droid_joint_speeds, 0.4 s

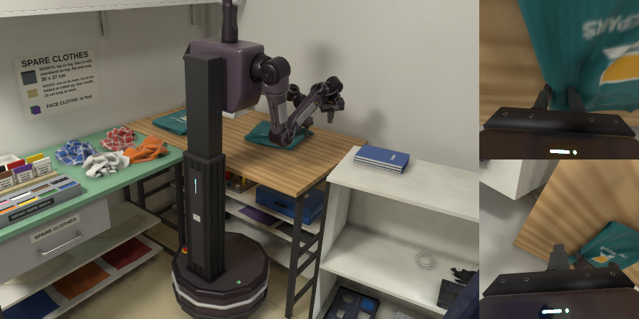R joints 8 2 9 118 33 -112 97, 484 -294 986, 31 15 -94, -69 72 -12, 0. L joints 52 -12 -56 38 -50 -59 95, 587 -94 826, 28 0 -96, 7 100 2, 34. Torso joints 789. Base. Camera -1253 -1132 1661, 70 57 -43, 64 -77 2

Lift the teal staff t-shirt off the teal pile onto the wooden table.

[0.00, -0.02, 0.01, 0.00, -0.13, 0.01, -0.31, 0.86, 0.02, -0.01, 0.07, 0.04, -0.09, -0.07, 0.05, 0.58, 0.000, 0.000, 0.000, 0.000]
